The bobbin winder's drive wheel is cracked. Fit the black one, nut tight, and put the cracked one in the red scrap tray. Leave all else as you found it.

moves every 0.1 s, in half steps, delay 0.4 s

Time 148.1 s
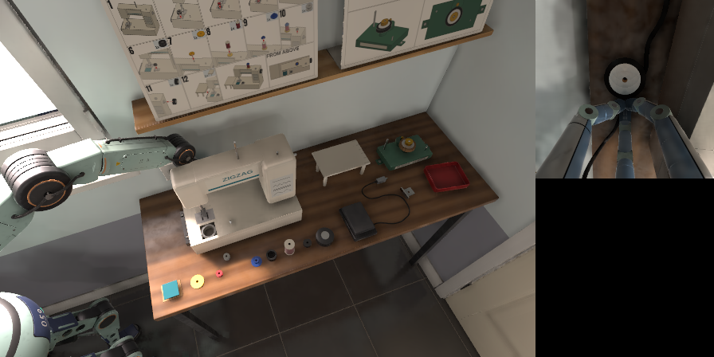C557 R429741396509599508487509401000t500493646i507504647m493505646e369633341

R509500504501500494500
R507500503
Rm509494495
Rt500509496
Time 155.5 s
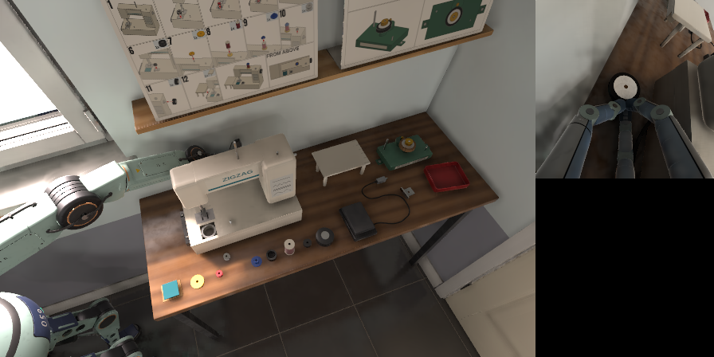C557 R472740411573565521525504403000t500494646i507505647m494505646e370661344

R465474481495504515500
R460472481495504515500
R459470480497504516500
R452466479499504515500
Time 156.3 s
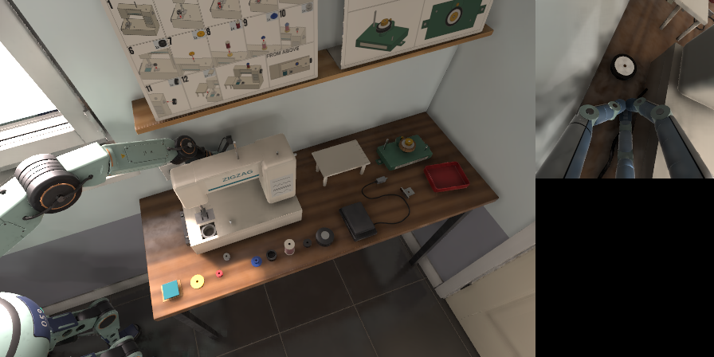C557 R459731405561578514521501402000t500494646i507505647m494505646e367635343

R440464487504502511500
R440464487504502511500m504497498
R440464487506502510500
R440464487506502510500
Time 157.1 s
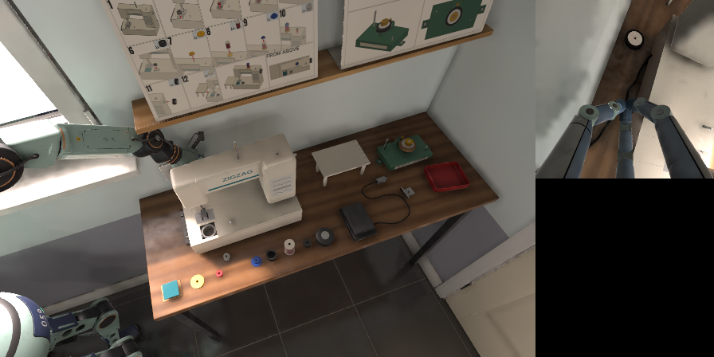C557 R434715398549586518518510402000t500494646i507505647m494505646e357605336

R446456478506506510500
R450454469507508508500t500504498
R456454463510508507500
R462452455512510508500t500498499i501500499m499500499
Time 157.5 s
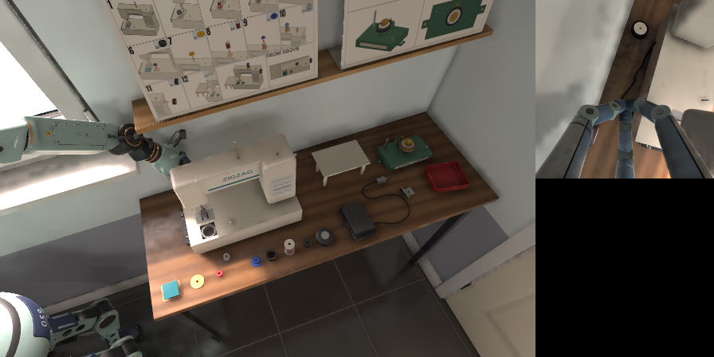C557 R421707395544587520514516402000t500494647i507505647m494505647e349594331

R465448448513512506500t500486500i509505500m490505500
R468444442513514504500t500480500i515509500m484508500
R471442440512514503500t500482500
R472438438512514503500
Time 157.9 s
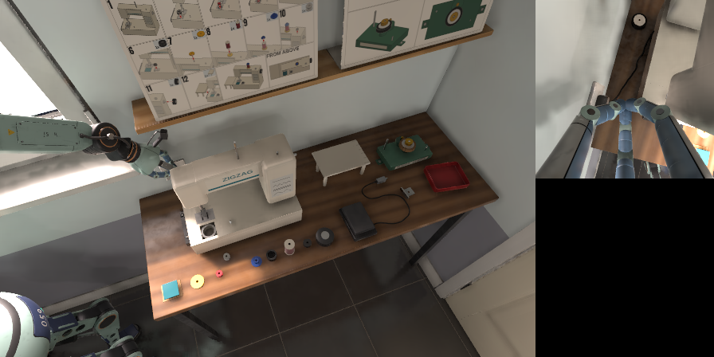C557 R410697388541588524507523403000t500494647i507505647m494505647e342582321

R472434438513514502500t500497500i504502500
R474430434512514497500
R475428432511514496500
R475424432513514495500t500501500i500499500
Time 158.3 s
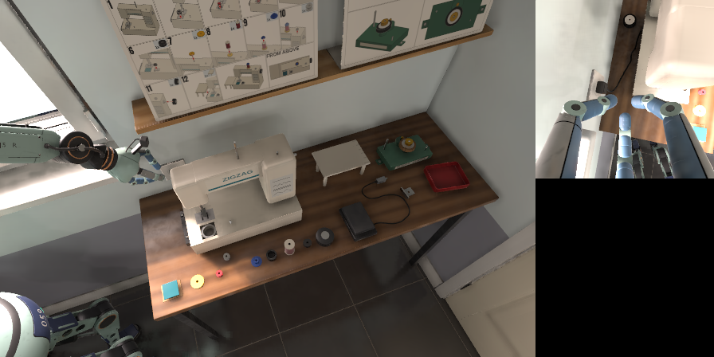C557 R404684375541587529497533405032t500475646i520513647m480512646e332571307

R474422434514514494500
R472424433514514494500
R474426434515514492500
R479434441513514491500
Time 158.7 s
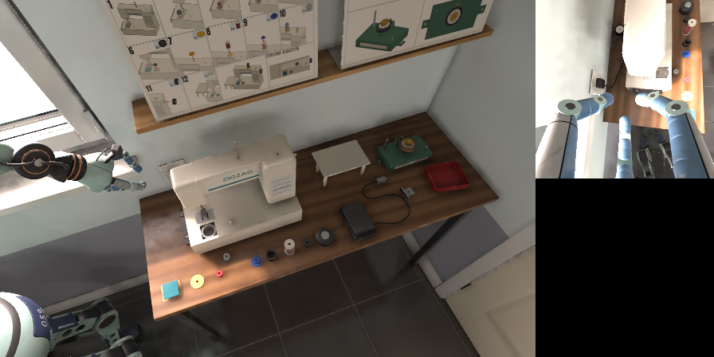C557 R398669361546583533488542410037t500473647i522514647m478513647e317564290

R481446451511512492500
R488460465509508495500
R492474476506504496500
R497486488
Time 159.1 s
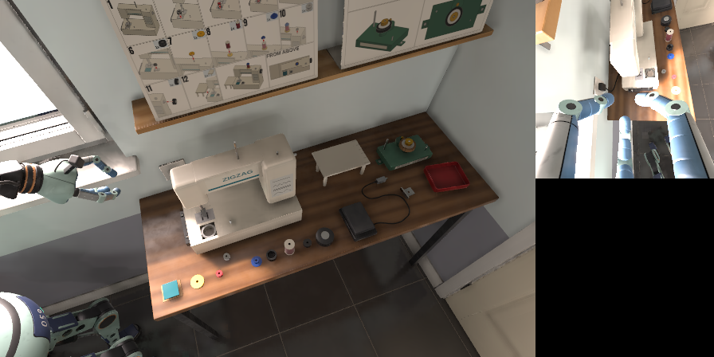C557 R393652347555575537482554418036t500474646i522513647m478513647e298562274

hold
hold
hold
hold
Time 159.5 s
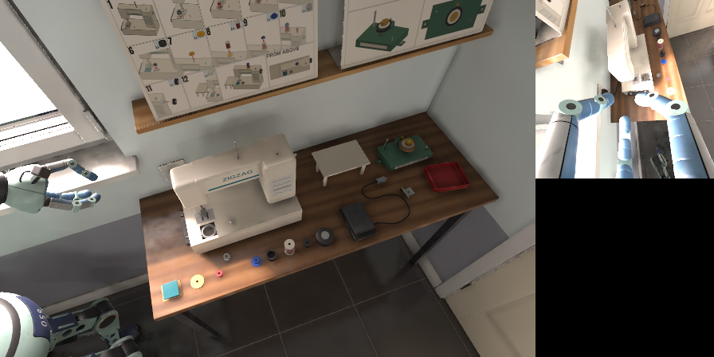C557 R390644340559570539480559422036t500474646i522513647m478513647e289564269

B500499501
B499497504
B498494506
B498492509
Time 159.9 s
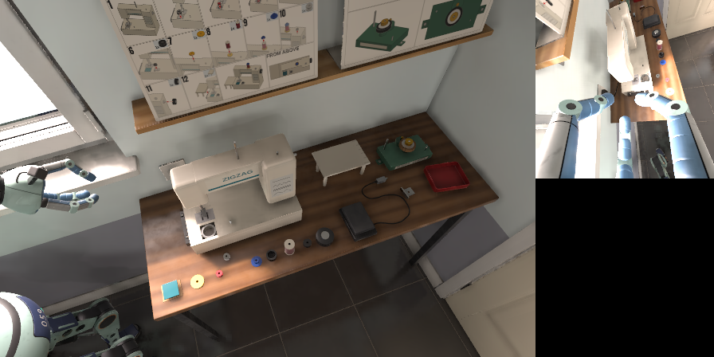C557 R390644340559571538480559422036t500474646i522513647m478513647e289564269

B497489511
B497487514
B496485516
B496483519
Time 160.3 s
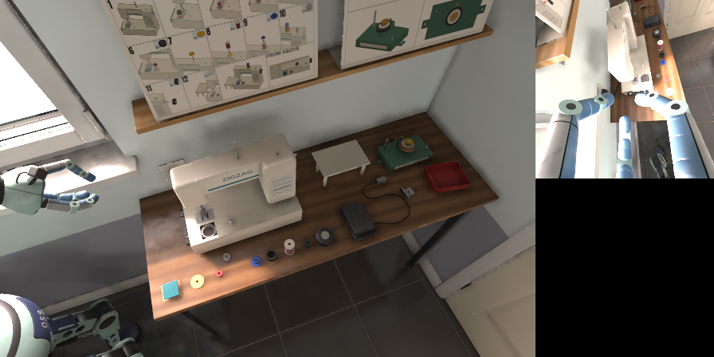C557 R390644339559571539482559421036t500474646i522513647m478513647e290564266

B495480522
B495478524
B494476525
B494475527
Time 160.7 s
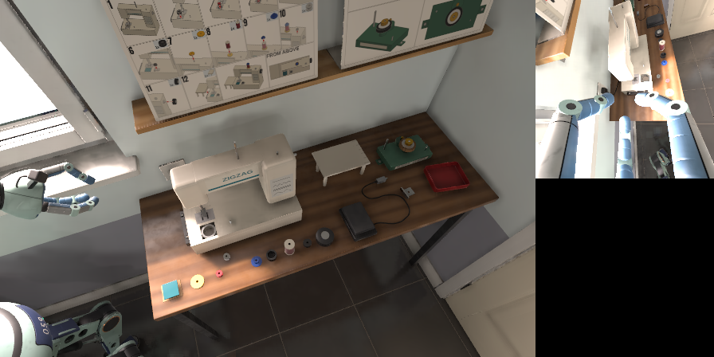C557 R390644338557571542485559421036t500474646i522513647m478513647e294564260

B493473530
B493471532
B493469534
B493467535
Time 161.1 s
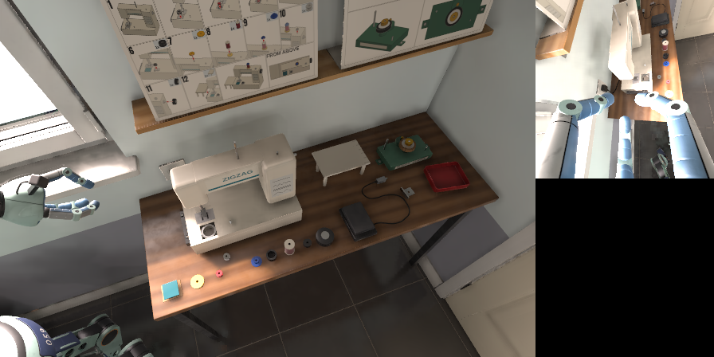C557 R391644334553571546492559420036t500474646i522513647m478513647e301564250

B492466537
B492465538
B491464539
B491463540
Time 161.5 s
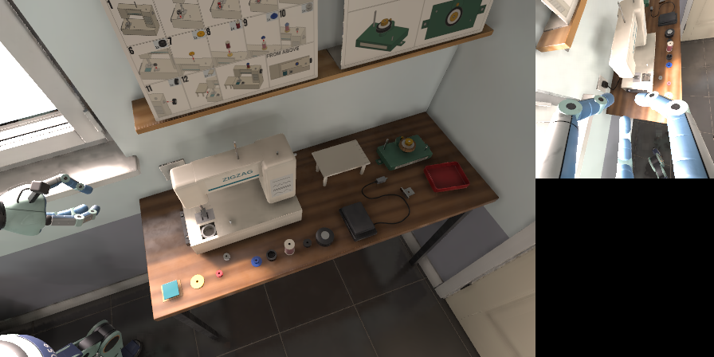C557 R393644331549571552500559419036t500474646i522513647m478513647e312564238

B491462541
B491460543
B491460543
B491460544
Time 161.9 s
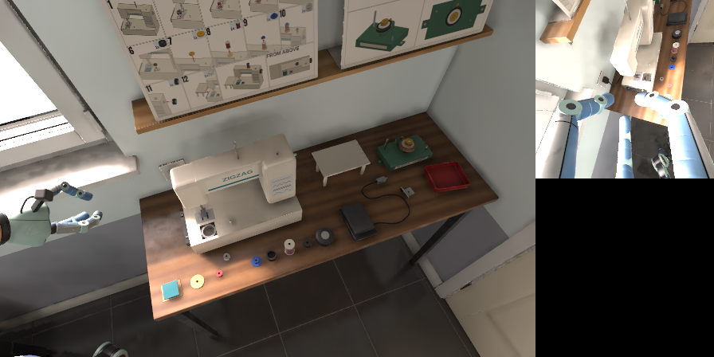C557 R395644327542571557509559420036t500474646i522513647m478513647e325564224

B491460544
B491459544
B491459544
B491459544
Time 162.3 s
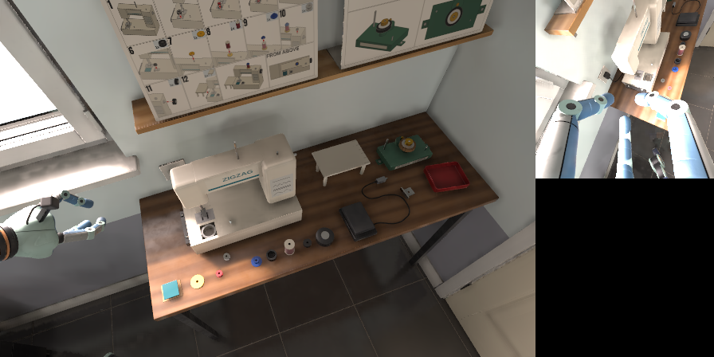C557 R398644322534571562520559422036t500474646i522513647m478513647e342564212

B491459544
B491459544
B491460544
B491461542
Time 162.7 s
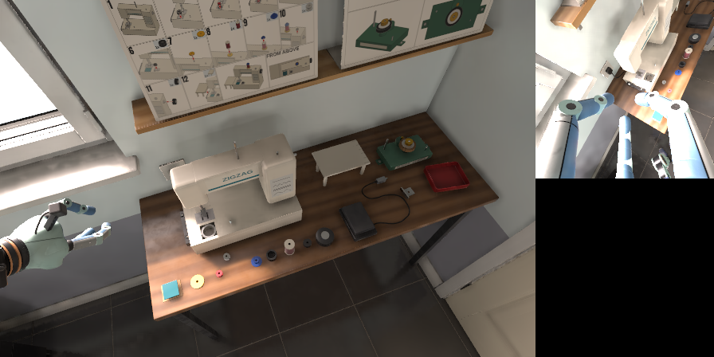C557 R401644319526571566530559425036t500474646i522513647m478513647e360564202

B491461542
B491463541
B491464540
B492465538
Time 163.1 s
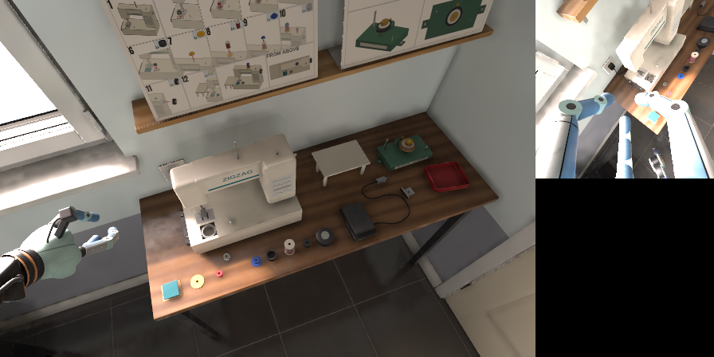C557 R405644315517571569539559430036t500474646i522513647m478513647e380564194

B492466536
B492467535
B493469534
B493471531
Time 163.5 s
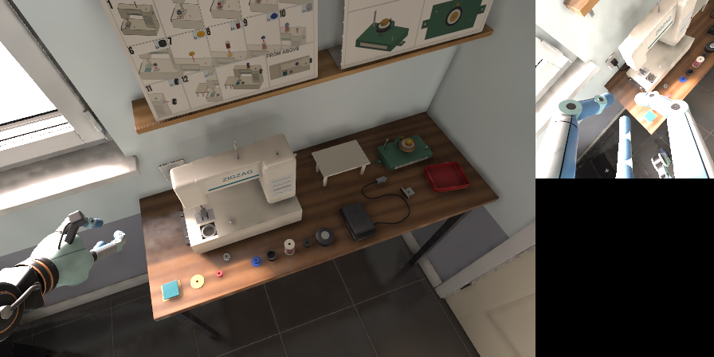C557 R408644312509571570548559435036t500474646i522513647m478513647e398564189

B493473530
B494474528
B495476526
B495478523
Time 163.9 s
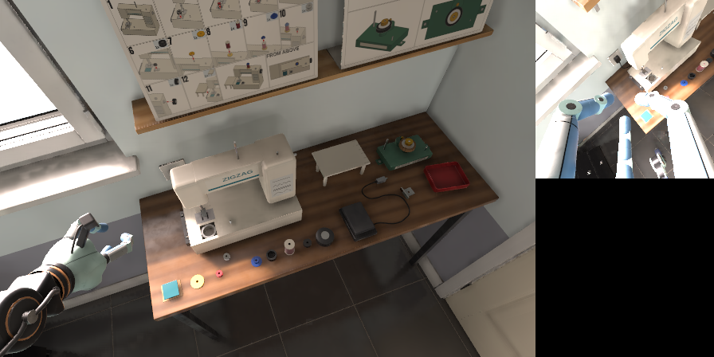C557 R412644311501571571554559440036t500474646i522513647m478513647e415564187

B495481521
B495483519
B496485517
B497487514
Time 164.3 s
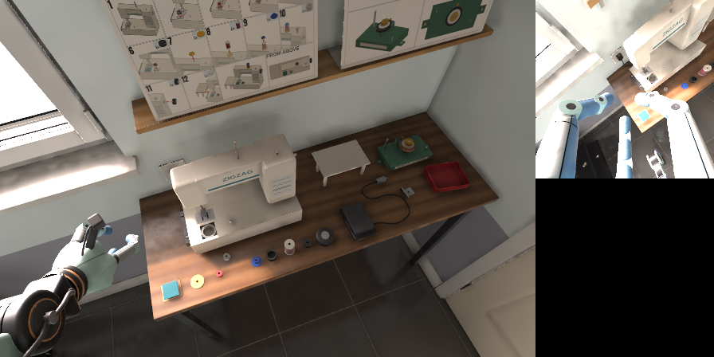C557 R415644310496571571559559445036t500474646i522513647m478513647e427564187

B497489511
B498492509
B499495506
B499497504
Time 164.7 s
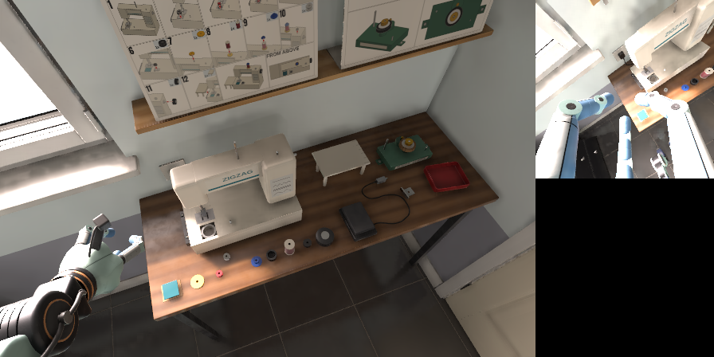C557 R417644309492571570561559448036t500474646i522513647m478513647e435564187

hold
B500498500
B501497499
B501495500
